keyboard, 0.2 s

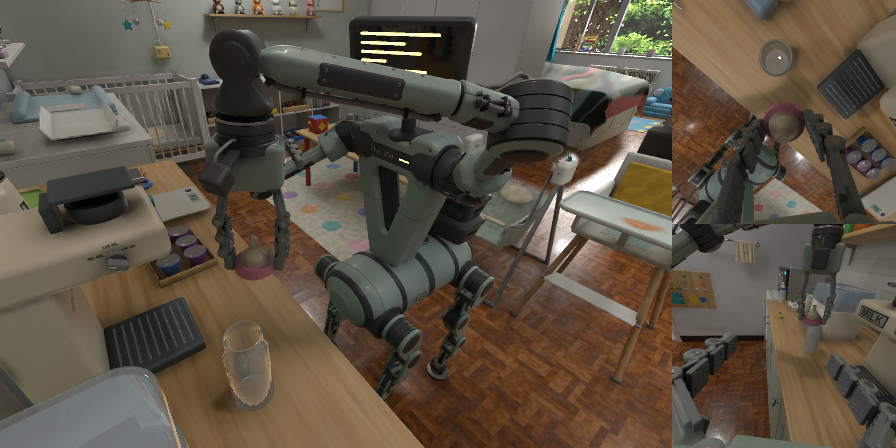R -125 250 581, 43 20 -88, -90 11 -41, 116. L -109 276 359, -6 100 -3, -100 -6 -7, 54. Camera 461, 1 53 85, 100 -1 0

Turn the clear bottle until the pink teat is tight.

R> d11 f26 s38 i1 e6 j1 L> a2 r6 s37 q9 j1 x5
